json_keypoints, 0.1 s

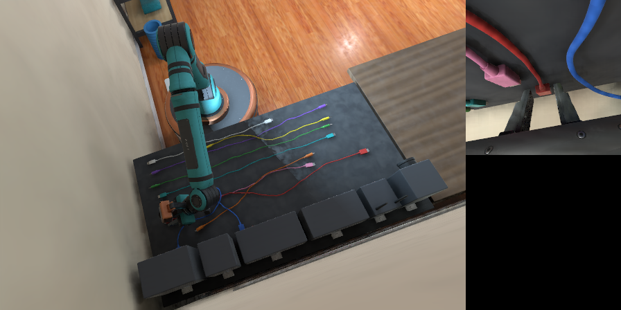R 816 -35 16, 25 -73 -64, 94 33 -1, 32. Camera 1003 342 1133, -38 -11 -92, -3 99 -11
{"arm": {"points": [786.6, 52.8, 92.9, 791.6, -43.3, 16.6, 840.6, -26.3, 16.1]}}

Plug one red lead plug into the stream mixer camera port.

{"arm": {"points": [787.3, 53.1, 93.7, 807.4, -37.7, 17.2, 826.3, -31.1, 17.0]}}
